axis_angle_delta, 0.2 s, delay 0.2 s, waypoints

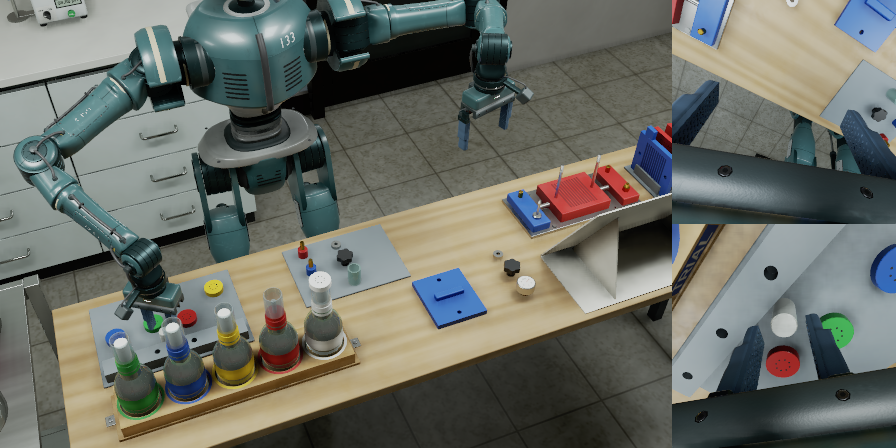R 435 -346 868, 0 0 -100, -56 -83 0, 39. L 371 420 1119, 1 0 -100, 29 -96 1, 110. Base. Camera 1576 -302 2169, -69 22 -69, 33 94 -3

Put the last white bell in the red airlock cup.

right position: 0.0 0.0 -1.5; rotation: -0.83 -0.13 0.54 0.2
base: 0.0 0.0 0.0
